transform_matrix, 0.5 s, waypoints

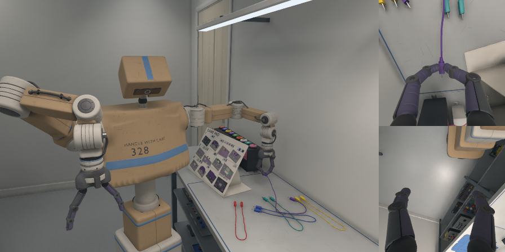R 338 -318 270, 0 0 -100, 0 100 0, 126, tips 0 -74 146, 0 74 147. L 224 618 93, 0 1 -100, -44 -90 -1, 4, tips 0 10 144, 0 -10 145. Base. Camera 1009 -495 699, -77 58 -25, 60 80 0
right matrix: -1.000 0.001 -0.003 0.338 0.001 1.000 0.000 -0.318 0.003 0.000 -1.000 0.270; gripper: 0.126; thumb: 0.000 -0.074 0.146; index: 0.000 0.074 0.147
left matrix: 0.896 -0.444 0.001 0.224 -0.444 -0.896 0.005 0.618 -0.001 -0.005 -1.000 0.093; gripper: 0.004; thumb: 0.000 0.010 0.144; index: 0.000 -0.010 0.145
base: 0.000 0.000 0.000

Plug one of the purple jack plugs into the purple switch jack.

right matrix: -1.000 0.000 -0.003 0.338 0.000 1.000 0.002 -0.318 0.003 0.002 -1.000 0.270
left matrix: 0.441 -0.898 0.000 0.104 -0.898 -0.441 0.004 0.644 -0.003 -0.002 -1.000 0.125; gripper: 0.000; thumb: 0.000 -0.022 0.122; index: 0.000 0.035 0.109
